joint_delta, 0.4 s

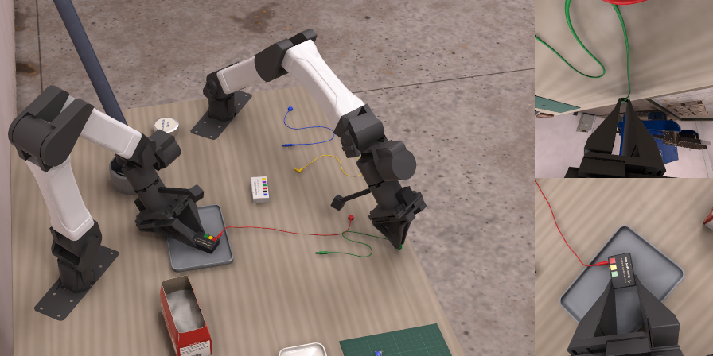R joints 79 -8 147 35 119 -102, 220 -110 19, 50 -1 -87, -2 -100 0, 34. L joints 26 50 60 32 98 9, 593 54 22, 60 -14 -79, 25 97 1, 11. Camera 908 -1196 1311, -33 67 -66, 90 44 0

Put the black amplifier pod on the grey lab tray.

R500500500500500500490 L489526472497463454499
